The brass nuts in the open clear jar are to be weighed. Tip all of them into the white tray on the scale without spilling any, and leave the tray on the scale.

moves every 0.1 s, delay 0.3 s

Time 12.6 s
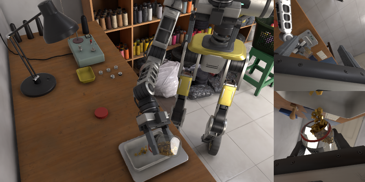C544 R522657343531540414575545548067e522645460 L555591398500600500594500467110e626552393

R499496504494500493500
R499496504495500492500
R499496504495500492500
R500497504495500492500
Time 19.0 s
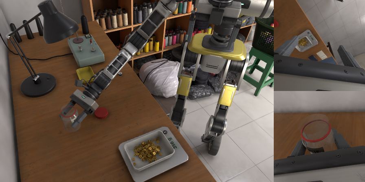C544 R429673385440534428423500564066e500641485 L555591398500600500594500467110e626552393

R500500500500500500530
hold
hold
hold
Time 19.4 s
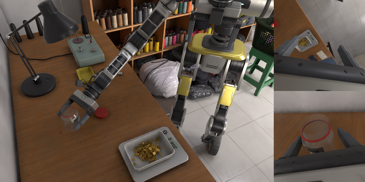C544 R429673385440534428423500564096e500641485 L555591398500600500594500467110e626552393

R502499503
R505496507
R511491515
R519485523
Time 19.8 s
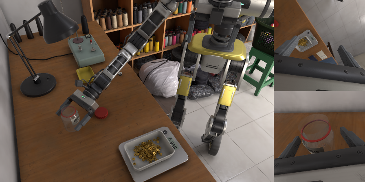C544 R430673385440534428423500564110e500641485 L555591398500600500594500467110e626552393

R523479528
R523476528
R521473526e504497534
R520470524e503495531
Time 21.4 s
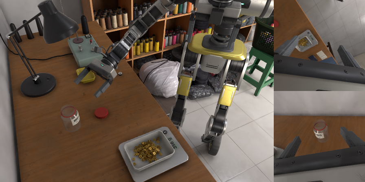C544 R448650408440534428423500564110e502639516 L555591398500600500594500467110e626552393

hold
hold
hold
hold
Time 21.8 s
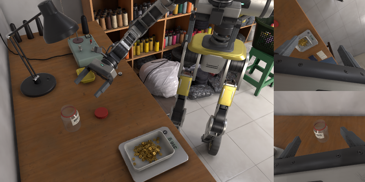C544 R448650408440534428423500564110e502639516 L555591398500600500594500467110e626552393

done
